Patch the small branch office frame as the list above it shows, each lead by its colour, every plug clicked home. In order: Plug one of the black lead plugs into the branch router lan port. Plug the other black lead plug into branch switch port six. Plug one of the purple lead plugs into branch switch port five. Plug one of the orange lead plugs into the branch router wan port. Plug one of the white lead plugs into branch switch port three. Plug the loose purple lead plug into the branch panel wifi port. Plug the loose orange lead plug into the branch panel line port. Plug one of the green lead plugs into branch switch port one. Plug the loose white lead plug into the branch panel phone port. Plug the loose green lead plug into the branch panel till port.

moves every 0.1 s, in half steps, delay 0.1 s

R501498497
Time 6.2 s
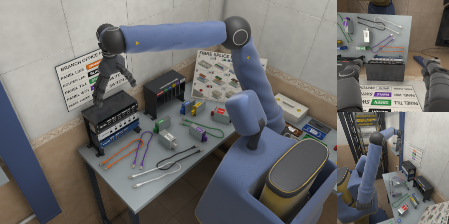C542 R442694493500600500426500433152t500408677i515590678m485590678e557627495

R502498499
R503498501 B499501500
R502498503 B498502500
R500498504 B497503500
R500498507 B496503500
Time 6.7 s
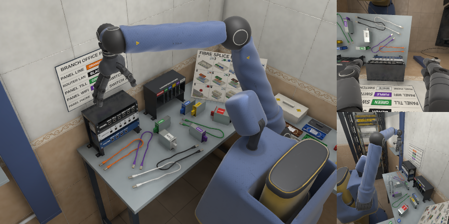C542 R442694494500600500426500433152t500408677i515590678m485590678e557627495

R500498512 B495504501
R502498515 B494505501
R500498516 B493506501
R501500518 B492506500
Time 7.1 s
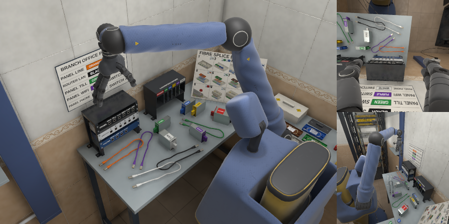C542 R442694494500600500426500432152t500408677i515590678m485590678e557627493

R500498521 B491507500
R501498522 B490508501
R500498523 B490509501
R499498526 B489509501
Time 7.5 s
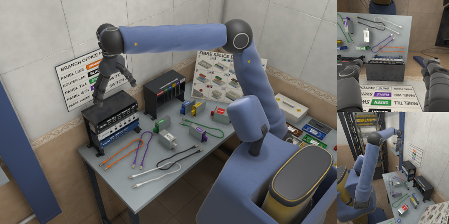C542 R442694493500600500426500432152t500408677i515590678m485590678e557628489

R498498529 B488510501
R501498530 B488510501
R502498531 B488510501
R500498532 B487510501
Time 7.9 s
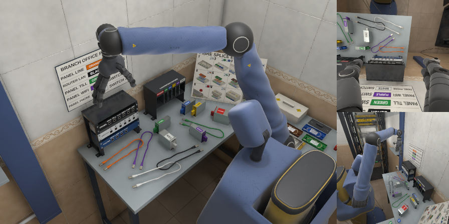C542 R442694493500600500427500432152t500408677i515590678m485590678e557628484

R499498535 B487511501
R500498532 B487511501
R498500533502502499500 B487511501
R498500533 B486511501
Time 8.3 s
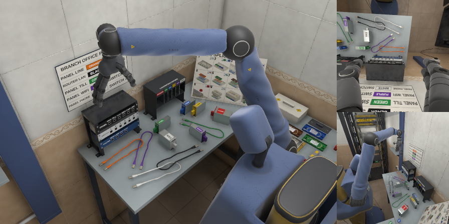C542 R442694494500600500427500432152t500408677i515590678m485590678e556628479

R500498532 B486512501
R500498532501500502500 B486512501
R500498532 B487511501
R499498535 B487510501
